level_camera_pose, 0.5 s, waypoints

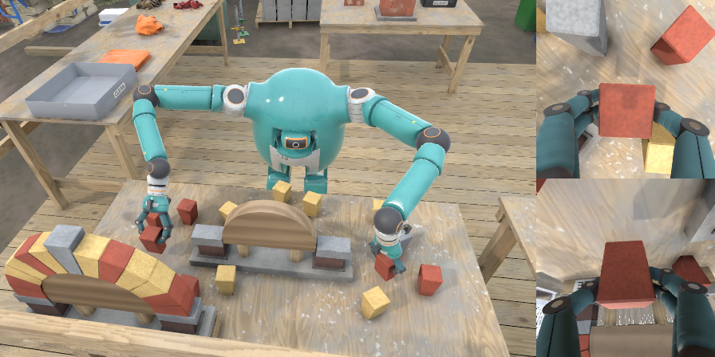R -425 924 727, -15 77 -62, 97 -1 -24, 51, tips 0 -34 145, 12 34 147, -12 34 146. L 333 926 612, 22 97 12, 46 0 -89, 51, tips 0 34 145, 12 -33 146, -12 -33 146. Base. Camera 1795, -3 68 74, 100 4 0
R394731432485577438597499476051t500500500i500500500m500500500 L583731403522597512546500411051t500500500i500500500m500500500 B500500500

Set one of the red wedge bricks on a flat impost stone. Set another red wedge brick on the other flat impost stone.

R400717433504587451577466446036t500532489i500474494m500475494 L577717406484598509533514407036t500469489i500525493m500526493
